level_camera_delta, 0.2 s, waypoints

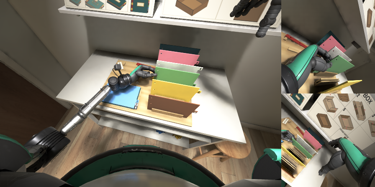R 278 113 303, 0 100 0, 2 0 100, 96, tips 15 -12 123, 21 106 124, 4 106 125, -13 107 122, -28 104 102. L 75 392 391, 98 6 -16, -16 1 -99, 1, tips 15 -38 124, 24 -53 126, 7 -53 126, -10 -40 66, -21 -39 59. Base. Head 1 52. Camera 526, 0 83 55, 100 0 0

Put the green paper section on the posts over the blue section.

R500500500 L500499500500500500499t507457472i494522488m498522485r500500497l500500497 B500500500 E500500
